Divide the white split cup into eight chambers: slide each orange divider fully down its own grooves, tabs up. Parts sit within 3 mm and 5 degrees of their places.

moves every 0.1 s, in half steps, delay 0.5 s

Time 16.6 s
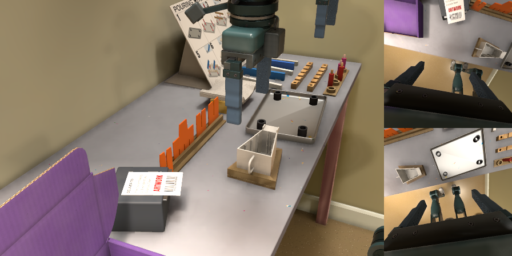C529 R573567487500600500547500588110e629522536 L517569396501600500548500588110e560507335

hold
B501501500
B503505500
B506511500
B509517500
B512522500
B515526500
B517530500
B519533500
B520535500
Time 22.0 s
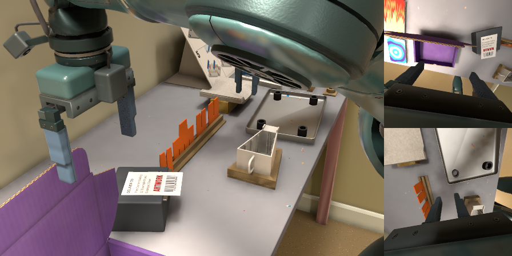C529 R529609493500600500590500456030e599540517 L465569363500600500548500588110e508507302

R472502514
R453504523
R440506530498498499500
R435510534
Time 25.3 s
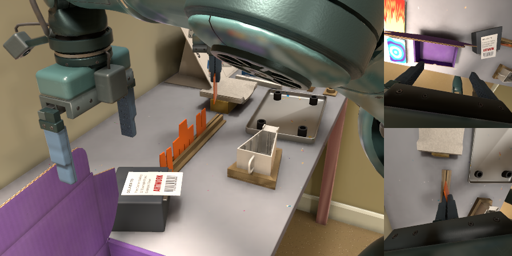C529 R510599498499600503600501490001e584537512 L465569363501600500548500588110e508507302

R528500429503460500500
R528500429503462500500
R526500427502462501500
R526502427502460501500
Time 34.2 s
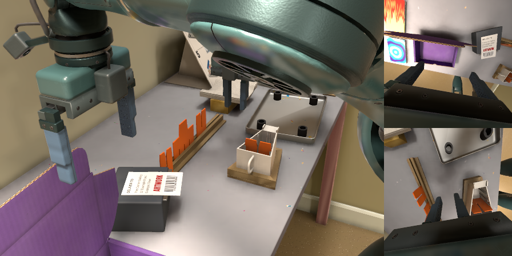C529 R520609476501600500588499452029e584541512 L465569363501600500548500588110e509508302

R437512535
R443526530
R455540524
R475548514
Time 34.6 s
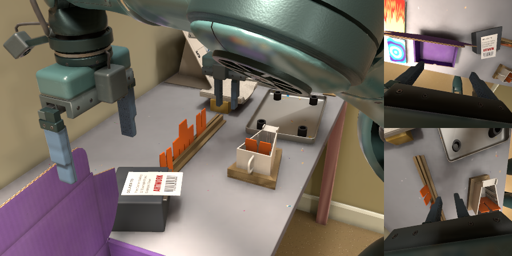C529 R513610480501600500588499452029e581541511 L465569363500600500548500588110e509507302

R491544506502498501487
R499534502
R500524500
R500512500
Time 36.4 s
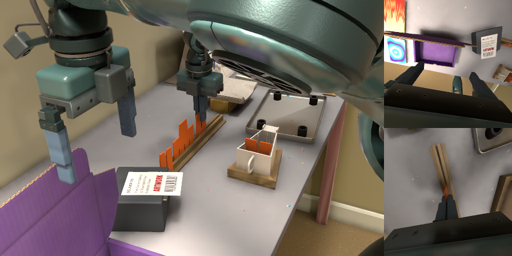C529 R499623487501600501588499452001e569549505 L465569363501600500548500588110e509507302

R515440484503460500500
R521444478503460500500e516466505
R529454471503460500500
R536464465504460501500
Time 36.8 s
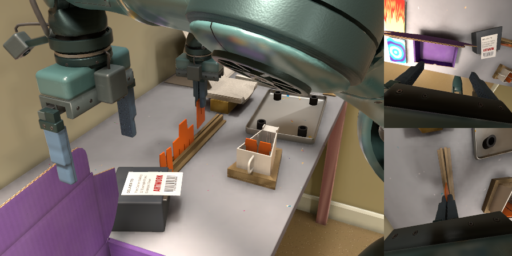C529 R499612488500600501594501466001e570545505 L465569363501600500548500588110e509507302

R541478458504460501500
R543488455503462500500
R543496455503462500500
R545498453502462501500
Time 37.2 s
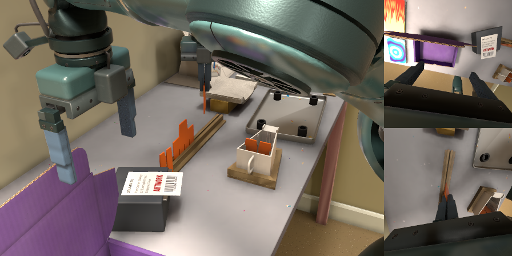C529 R503599483498600504600502498001e574537507 L465569363501600500548500588110e509507302

R545500453502460501500
R545500453503460500500
R543500455503460500500e507490500
R543500455504462501500
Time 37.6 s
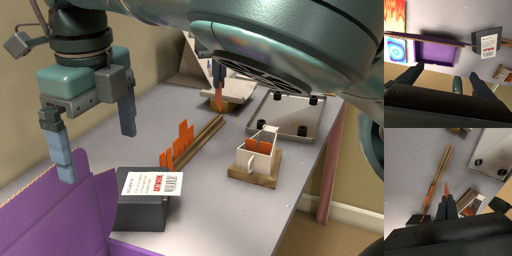C529 R512595474497600506597502526001e579535509 L465569363501600500548500588110e509507302

R546504455504462501500
R543510455503460500500
R538520459503460500500
R532530464503462500500
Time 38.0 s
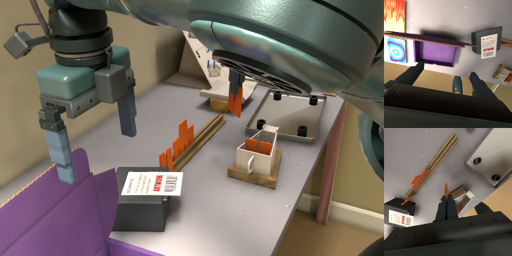C529 R521595464494600506585502553001e581534510 L465569363501600500548500588110e509507302

R522534477503462500500
R510528490503464500500
R502516497502476501500
hold
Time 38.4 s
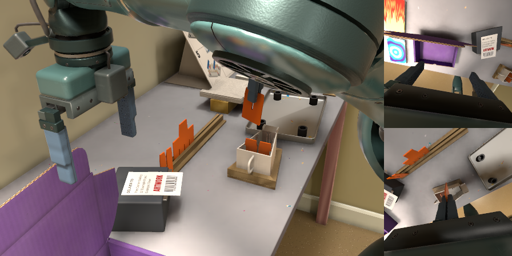C529 R530597455491599507567501574001e582533510 L465569363501600500548500588110e509507302

hold
hold
R500502500
R504506498
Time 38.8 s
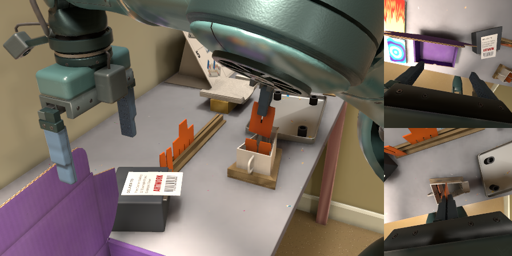C529 R533603452490599506547499588001e581536510 L465569363501600500548500588110e509507302

R506508495
R506510495
R505508496
R502508497
R501506498
R504508498
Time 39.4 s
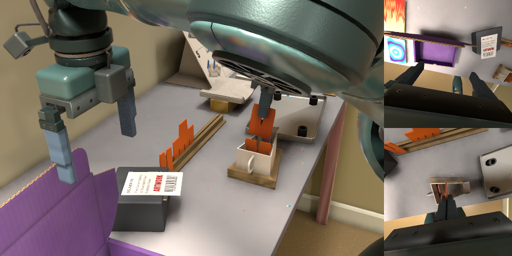C529 R534604452489599506547499588001e581537510 L465569363501600500548500588110e509507302

R503506500498500496500
R499506502494500491500e498500499
R495506504494500488500
R493506502494500488500
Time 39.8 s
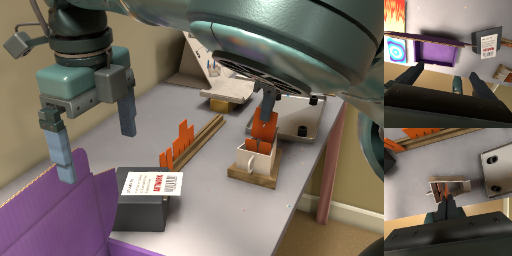C529 R535605451489599506547499588001e580538510 L465569363501600500548500588110e509507302

R493508502494500491500
R494508501496500492500
R496510502
R499510502498500499500
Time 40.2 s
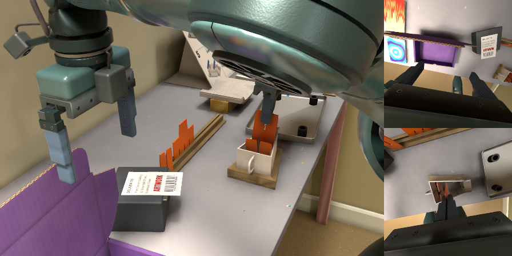C529 R535607451493600504547500588001e580538510 L465569363501600500548500588110e509507302

hold
hold
hold
R500516500
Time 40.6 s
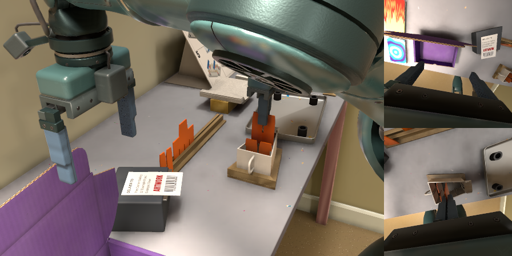C529 R533608451500600501547499588001e578539509 L465569363501600500548500588110e509507302

R500528500
R499538502
R499542502
R500542500
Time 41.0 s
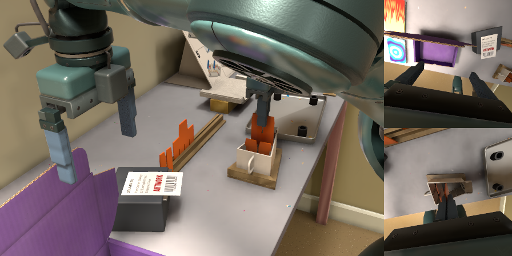C529 R533608452500600500547500588001e579540510 L465569363501600500548500588110e509507302

R500540500
R499534502
R499530502500500500500
R500524500
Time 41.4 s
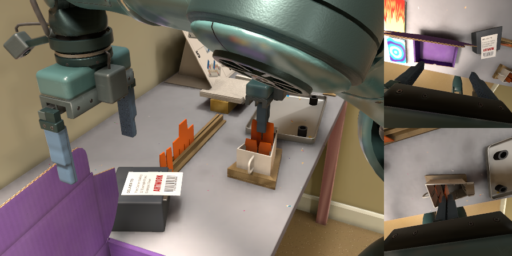C529 R533613451500600500547500588001e578542510 L465569363501600500548500588110e509507302

R500518500
R500512500
hold
hold
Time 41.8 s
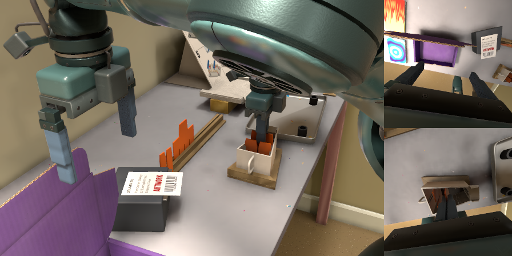C529 R533621452500600500547500588001e577546509 L465569363501600500548500588110e509507302

R499500502
hold
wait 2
R500502500500500500515
hold
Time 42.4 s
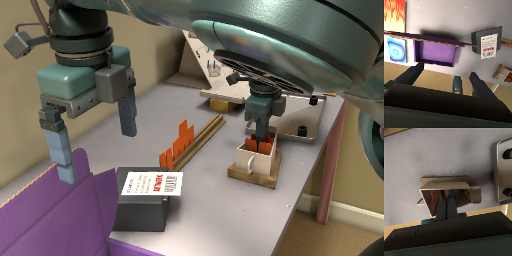C529 R533622451500600500547500588001e577547509 L465569363500600500548500588110e509507302

hold
hold
hold
hold
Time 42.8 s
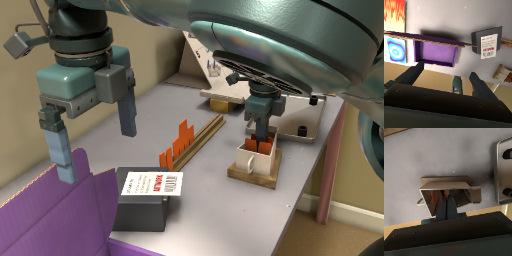C529 R533622452501600500547500588002e577547509 L465569363501600500548500588110e509507302

R500488500500516500500
R500478500500532500500
R498466499500540500500
R497460498500540500513
R490460493500540500500
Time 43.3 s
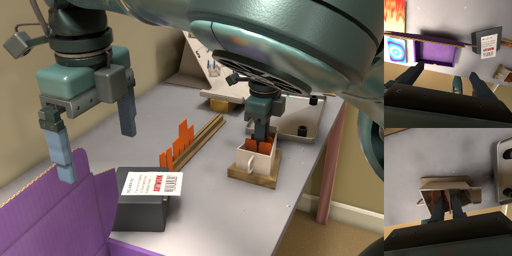C529 R533622452501600500547500588016e577547509 L465569363501600500548500588110e509507302

R484466485500538500500
R476474479500538500500
R468482476500540500500
R466488475500540500500
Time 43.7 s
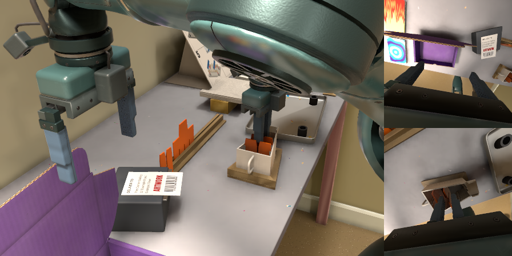C529 R533616451501600500568499574022e577544510 L465569363501600500548500588110e509507302

R465492474502538501500
R465496474500538500500e464488471
R466498472499540502500e467494473
R465500474499540502500e467498471
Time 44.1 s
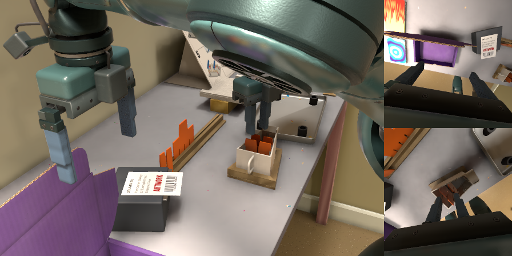C529 R528610448501600500586499552029e573542506 L465569363501600500548500588110e509507302

R466502472500538500500
R465502474500538500500
R466500472500540500500
R465500474499540502500
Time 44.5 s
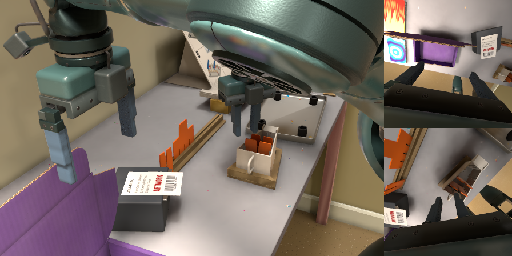C529 R522609443501600500596499529029e567541502 L465569363501600500548500588110e509507302

R465502474499538502500
R465502474502538501500
R466500472502538501500
R466500472500540500500
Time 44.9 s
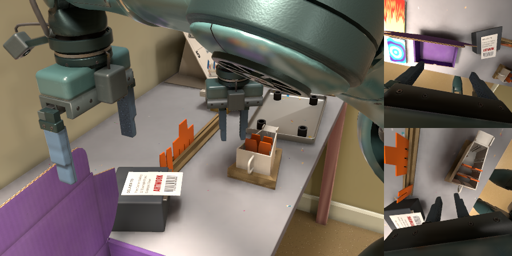C529 R514609437501600500600499497029e559541495 L465569363501600500548500588110e509508302

R466500472500540500500
R470502477500538500500
R476500482499536502500
R487500490499524502500
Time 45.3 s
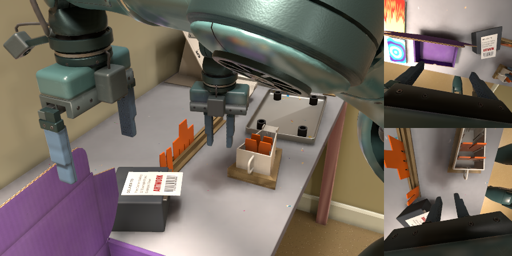C529 R506609431501600501595500470029e553541488 L465569363501600500548500588110e509508302

hold
hold
hold
R487502510
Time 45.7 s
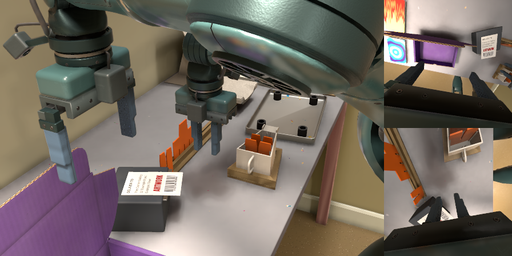C529 R500609426501600501583499445029e549542482 L465569363501600500548500588110e509508302

R472502521500498500500
R456504532
R444506538500496500500
R438508543
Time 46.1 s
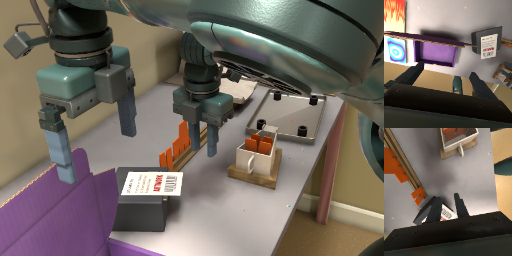C529 R499609426501600500581500441029e548542481 L465569363501600500548500588110e509508302

R438510543
R445524541502498501500
R455538534
R473546520
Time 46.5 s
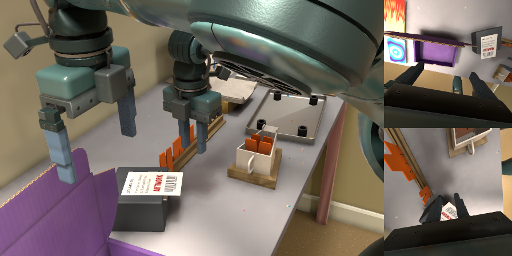C529 R491610432501600500582499442029e547544480 L465569363501600500548500588110e509508302

R488546506500498500487
R497538500
R500526500
R500512500
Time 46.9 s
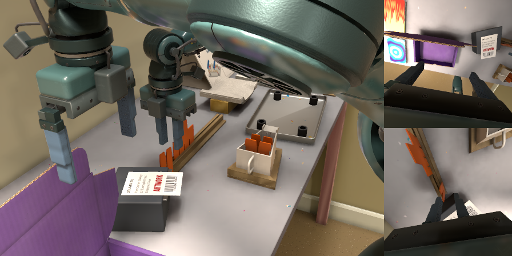C529 R480615440501600501583500444029e545548475 L465569363501600500548500588110e509508302

hold
R500500500
R500500500500500500483
hold
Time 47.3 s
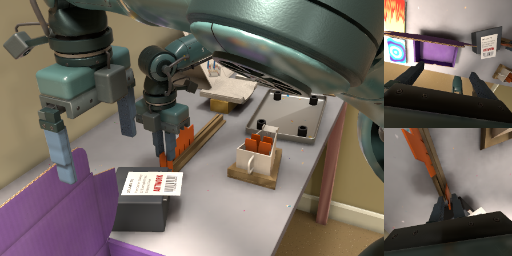C529 R478623441501600501583500445016e544553473 L465569363501600500548500588110e509508302

hold
hold
hold
hold
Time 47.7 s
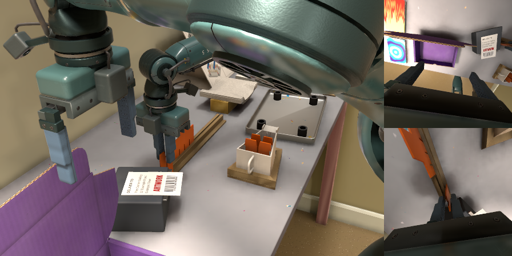C529 R478623441501600501583500445011e544553473 L465569363501600500548500588110e509508302

R500482500
R500462500500498500500
R502442501502486501500
R503436500502472501500
R506432502503462500500
R514434505503460500500
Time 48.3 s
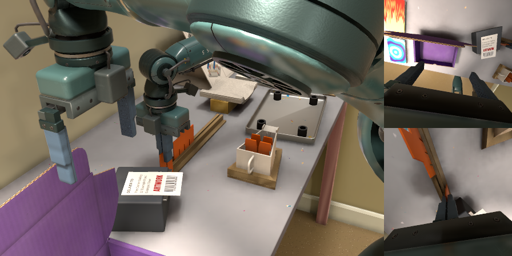C529 R478623441501600501583500445001e544553473 L465569363501600500548500588110e509508302

R524438508504462501500
R534444511504462501500
R545456513503462500500
R554468515503462500500
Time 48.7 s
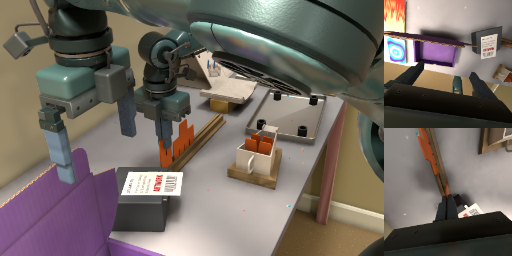C529 R478611441500600502590501456001e545546475 L465569363501600500548500588110e509508302

R561480518503462500500e537474547
R564490521503462500500e542482551
R566498519503462500500e541490548
R564500518503462500500
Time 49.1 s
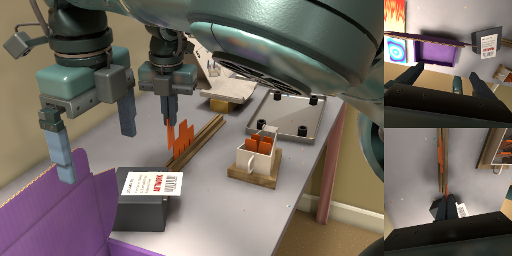C529 R484599443498600505599502483001e549539482 L465569363501600500548500588110e509508302

R564500518504462498500
R566500519504462498500
R564500521503462500500
R564500521503462500500
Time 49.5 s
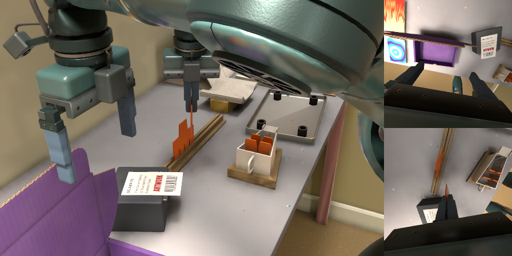C529 R497595446497600506599503511001e558535492 L465569363501600500548500588110e509507302

R566500519504462501500
R566502519504462501500
R564504518503462500500
R563510519504462498500
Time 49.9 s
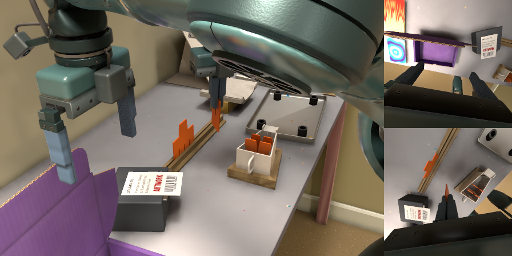C529 R510595450495600507593502538001e567534501 L465569363501600500548500588110e509507302

R557520517504462498500
R548530513503462500500
R530534507503462500500
R512530504503466500500e512508507
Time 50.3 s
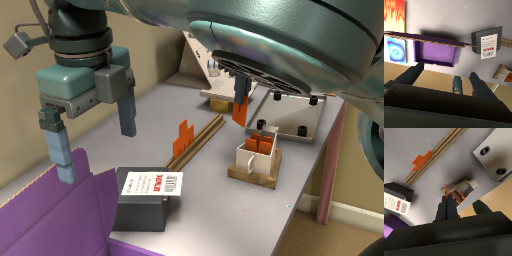C529 R524595454492599507579502562001e578535508 L465569363501600500548500588110e509507302

R503516502503478500500
R500504500
hold
hold
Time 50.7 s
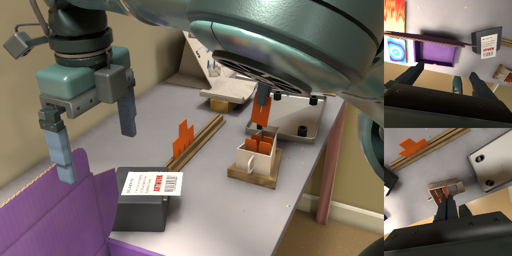C529 R535600457490599507558500581001e587539513 L465569363501600500548500588110e509507302

R501502498
R504506498
R506508495
R506510495
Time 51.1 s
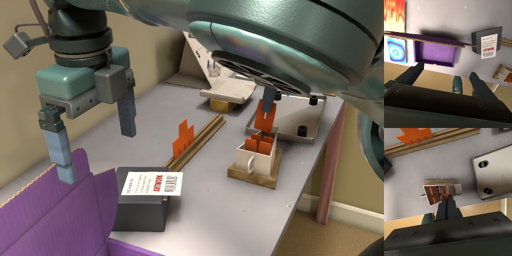C529 R536603458489599507547499588001e587539513 L465569363501600500548500588110e509507302

R505510496
R504508498
R504506498
R504506498
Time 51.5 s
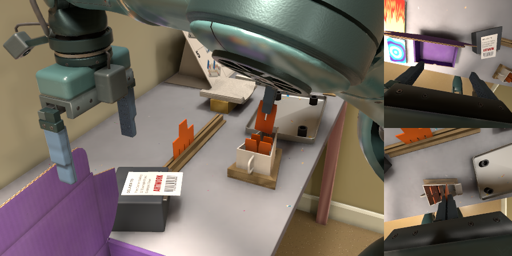C529 R537604457489599507547499588001e587539513 L465569363501600500548500588110e509507302

R501506498498498499500
R498506499496498495500
R496506502493500490500
R495504504494500488500
